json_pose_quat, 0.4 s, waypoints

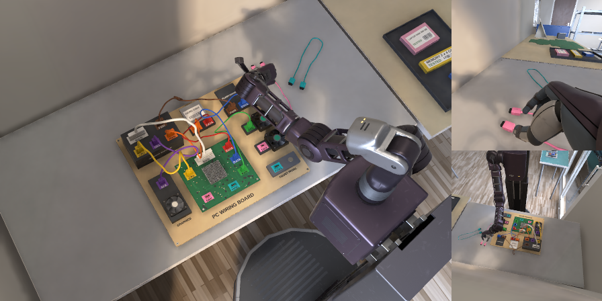R 600 -247 48, 56 -19 -80, -32 -95 0, 12, tips 13 22 104, 13 56 105, 5 36 63, -8 34 55, -17 33 50. Base. Camera -14 502 1583, 28 -29 -92, -66 -75 3
{"arm": {"position": [0.600, -0.247, 0.048], "rotation": [0.051, 0.937, -0.156, 0.309], "gripper": 0.012, "thumb": [0.013, 0.022, 0.104], "index": [0.013, 0.056, 0.105], "middle": [0.005, 0.036, 0.063], "ring": [-0.008, 0.034, 0.055], "little": [-0.017, 0.033, 0.050]}, "base": [0.000, 0.000, 0.000]}

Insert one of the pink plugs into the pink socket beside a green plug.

{"arm": {"position": [0.622, -0.255, 0.018], "rotation": [0.054, 0.938, -0.144, 0.312], "index": [0.013, 0.057, 0.105], "middle": [0.006, 0.036, 0.062], "ring": [-0.009, 0.034, 0.055]}, "base": [0.000, -0.001, 0.000]}
